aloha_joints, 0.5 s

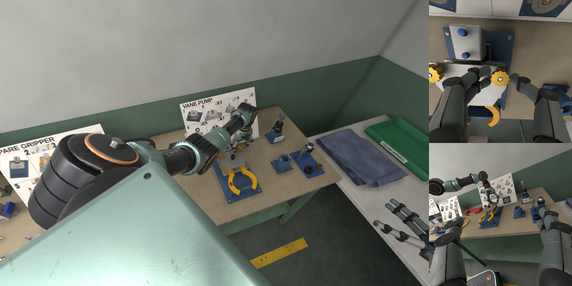R joints 32 18 50 96 -91 12, 600 -177 1147, 16 97 -16, 92 -21 -33, 126, tips 0 -75 146, 12 74 147, -12 74 147. L joints 39 13 44 11 -84 146, 598 368 971, 0 0 -100, 91 -41 0, 32, tips 0 25 145, 12 -24 146, -12 -25 146. Torso joints 945. Base. Head 46 51. Camera 109 55 1701, 44 45 -77, 72 -70 0
[0.678, 0.232, 0.769, 0.185, -1.462, 2.553, 0.26, 0.000, 0.025, 0.145, 0.012, -0.024, 0.146, -0.012, -0.025, 0.146, 0.555, 0.311, 0.874, 1.676, -1.586, 0.213, 1.00, 0.000, -0.075, 0.146, 0.012, 0.074, 0.147, -0.012, 0.074, 0.147, 0.945, 0.000, 0.000, 0.000, 0.799, 0.883]

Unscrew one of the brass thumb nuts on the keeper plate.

[0.671, 0.230, 0.783, 0.180, -1.465, 1.402, 0.29, 0.000, 0.028, 0.145, 0.012, -0.026, 0.146, -0.012, -0.026, 0.146, 0.555, 0.311, 0.874, 1.676, -1.586, 0.213, 1.00, 0.000, -0.075, 0.146, 0.012, 0.074, 0.147, -0.012, 0.074, 0.147, 0.945, 0.000, 0.000, 0.000, 0.799, 0.883]
